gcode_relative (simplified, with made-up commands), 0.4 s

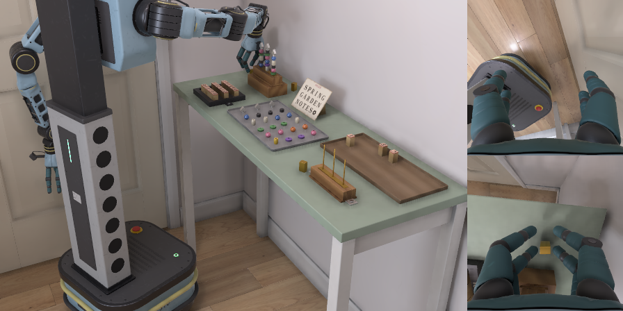R 621 -59 859, 5 20 -98, 97 -24 0, 24, tips 19 -20 131, 19 20 131, -19 20 131, -19 -20 131. L -46 348 465, 0 0 -100, 70 71 0, 112, tips 19 66 131, 19 -66 131, -19 -66 131, -19 66 131. Base. Camera -991 -1531 1626, 63 62 -47, 69 -72 -1

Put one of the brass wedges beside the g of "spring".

T1 G91 G1 X0.0 Y0.0 Z0.0 A0.0 B0.0 C0.0 S13.8
T1 M100 (thumb) 0.0 6.0 0.0
T1 M100 (index) 0.0 -4.9 0.1
T1 M100 (middle) 0.0 -5.1 -0.1
T1 M100 (ring) 0.0 5.0 -0.1
